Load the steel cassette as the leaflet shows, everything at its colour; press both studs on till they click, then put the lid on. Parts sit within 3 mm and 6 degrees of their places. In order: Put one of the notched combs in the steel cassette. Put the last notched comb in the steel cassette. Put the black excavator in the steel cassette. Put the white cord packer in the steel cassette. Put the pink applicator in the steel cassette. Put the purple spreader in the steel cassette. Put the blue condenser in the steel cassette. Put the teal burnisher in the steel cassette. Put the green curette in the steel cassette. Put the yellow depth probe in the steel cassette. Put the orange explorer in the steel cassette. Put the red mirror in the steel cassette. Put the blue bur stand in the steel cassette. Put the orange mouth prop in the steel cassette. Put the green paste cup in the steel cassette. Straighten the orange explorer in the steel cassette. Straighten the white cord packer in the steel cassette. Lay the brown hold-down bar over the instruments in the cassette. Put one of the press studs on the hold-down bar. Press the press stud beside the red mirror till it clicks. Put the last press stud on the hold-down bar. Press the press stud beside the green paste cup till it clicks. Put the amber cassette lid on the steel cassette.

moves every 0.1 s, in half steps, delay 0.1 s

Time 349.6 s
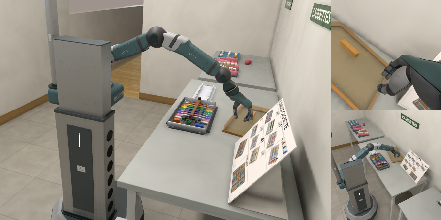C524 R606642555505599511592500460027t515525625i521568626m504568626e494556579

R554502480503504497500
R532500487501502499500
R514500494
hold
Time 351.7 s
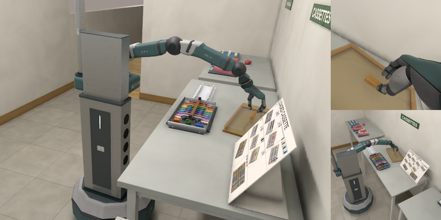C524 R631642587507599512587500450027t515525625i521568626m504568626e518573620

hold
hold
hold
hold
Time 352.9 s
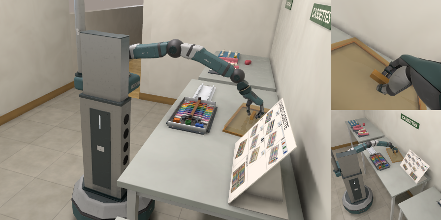C524 R631652588507599512587500451027t515525625i521568626m504568626e519576621

hold
Rt500507500i500494500m501494500
hold
Ri500493500m500494500
Rt500506500i500493500m500494500
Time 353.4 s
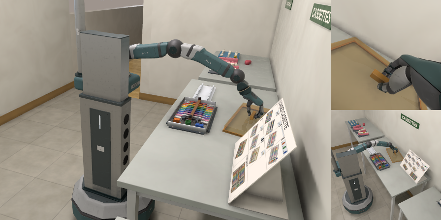C524 R631652588507599512587500451017t515531625i521563626m504563626e519577621

Rt500501499i500495499m500499499
Rt501507498i500495498m500497499
Rt501514495i499492496m500496497
Rt502520494i499490496m500495498
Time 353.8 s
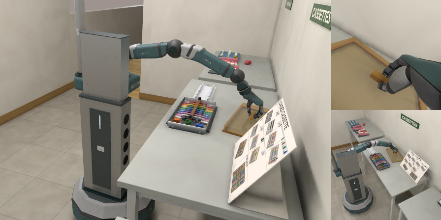C524 R631652588507599512587500451014t515532625i521560625m504561625e519577621

hold
Rt502518494m500495498
Ri500489496
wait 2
R500482500
R496464501
R482444510
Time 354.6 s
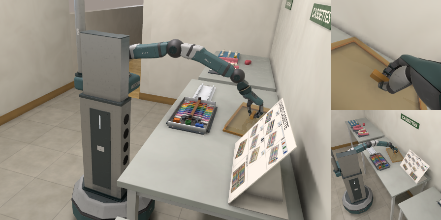C524 R631650588507599512587500451013t515533624i522560625m504561625e519576621

R459438521499498499500
R432450537500498497500
R411470547500498497500
R401484554500498497500
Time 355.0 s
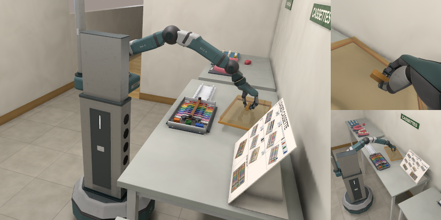C524 R621640594508599512588498452013t515533624i522560625m504561625e513560623

R400486555500496500500
R400486555500496500500
R401486554500496500500
R401488554501496499500
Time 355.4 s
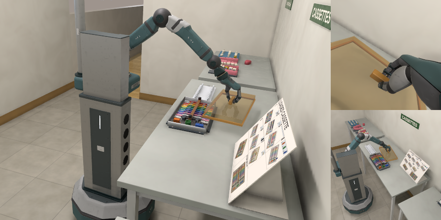C524 R600638605510599512589496454013t515533624i522560625m504561625e499540630

R401488554501496499500
R401486557501496499500
R403486555500494500500
R410488551500494500500
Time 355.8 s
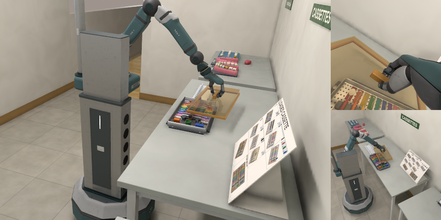C524 R580635617512599512590494456013t515533624i522560625m504561625e485528636

R421490545500494500500
R441492534
R459494524500498500500
R480496514
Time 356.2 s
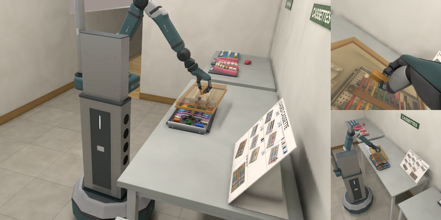C524 R565634625512599512591494459013t515533624i522560625m504561625e472521640

hold
hold
hold
R500498500500500500500 B499500500
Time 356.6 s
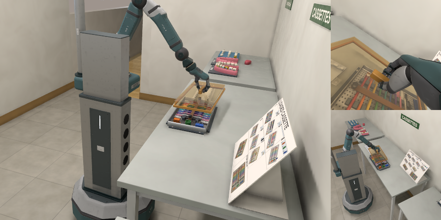C524 R563633626512598512591494460013t515533624i522560625m504561625e470520641

B491500503
B476500509
B460499515
B450499519
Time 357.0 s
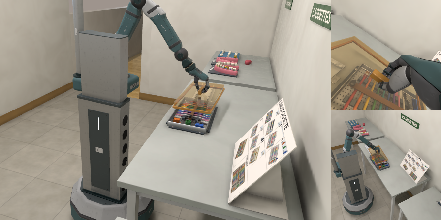C524 R561634622512599512592494461013t515533624i522560625m504561625e468520637

B447499519
B452499517
B463499514
B480500507
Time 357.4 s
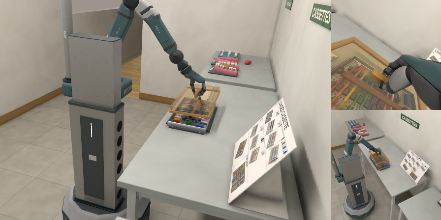C524 R554633609511598513594494466013t515533624i522560625m504561625e461520620

Rm501493497
hold
hold
hold
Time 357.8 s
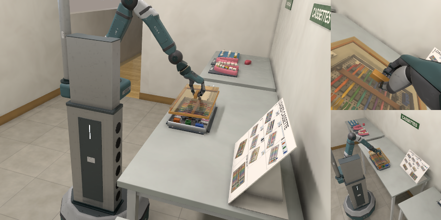C524 R553634608511599513594494467013t515533624i522560625m505561625e459520615

hold
hold
R489510494
R480522489499502499500
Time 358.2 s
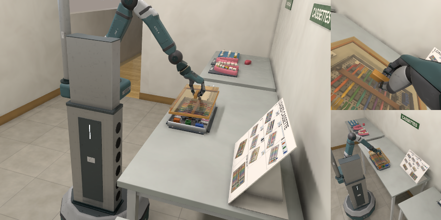C524 R553634607511599513594494467013t515533624i522560625m505561625e459520615

R476528487
R477526489497502500500
R486522492
R493518496
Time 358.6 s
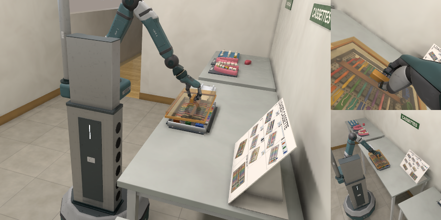C524 R549640605512599512594493466013t515533624i522560625m505561625e461521614

R499516499
R500516500
R504508499
R508500497
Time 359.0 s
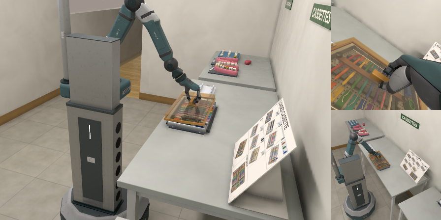C524 R548643605512599512594493466013t515533624i522560625m505561625e464522614

R511498497
R514498497
R514500497
R511500497
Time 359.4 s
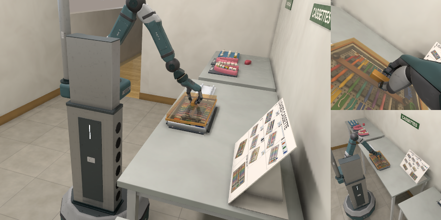C524 R551644604511599511594493466013t515533624i522560625m505561625e466523613

R508502497500500503500
R508504497499498507500
R507504499499496510500t503517494i498489496
R503502500499496507500
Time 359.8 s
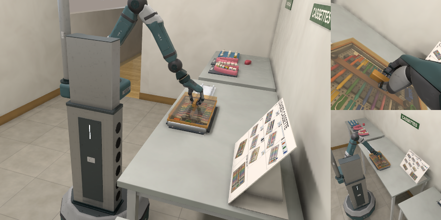C524 R553645603508599511594496467013t515533624i522560625m505561625e468524613

R500500497499498504500
R499500493
R497500492500502500500
R496500493
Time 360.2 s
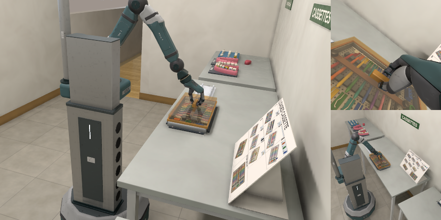C524 R553645603505599510595499468013t515533624i520560625m505561625e468524613

R497504497
R499504499
hold
hold
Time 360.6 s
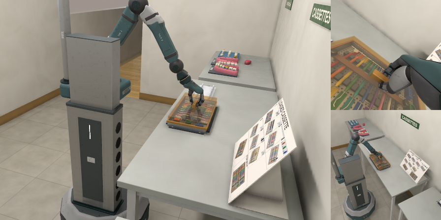C524 R552646602505599511594499467013t515533624i520560625m505561625e469524612

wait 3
R499500499
hold
hold
R499502499t502509498i500495499m500497499
Rt500499500i500499500m500499500
Rt500498500i500502500m500502500
Rt500496500i500504500m500504500
R500502500t500495500i500506500m500506500
Ri500506500m500507500
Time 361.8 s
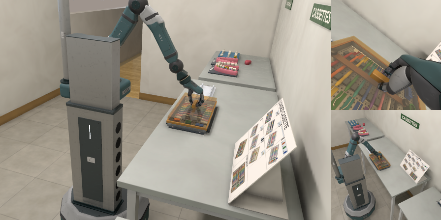C524 R552646602505599510594499467017t515530624i520562625m505563625e469524612

Ri500503500
Rm499505500
R500492500t501500500i501500500
R500476500
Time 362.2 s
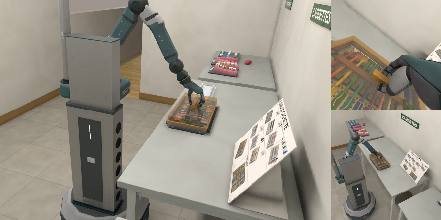C524 R552646602505599510594499467027t514526624i520567625m505569625e469524612

R496456501m500499501
R487436501m500497500
R475428503t500488500i500512500m500509500
R462432504
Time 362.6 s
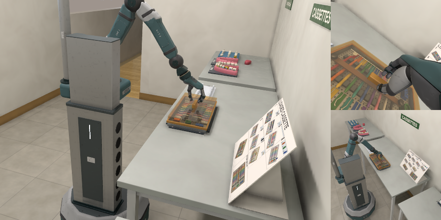C524 R551638602505599510594499467027t515526624i521567625m504569626e462521613

R458446506
R465460504
R480476503
R493490501
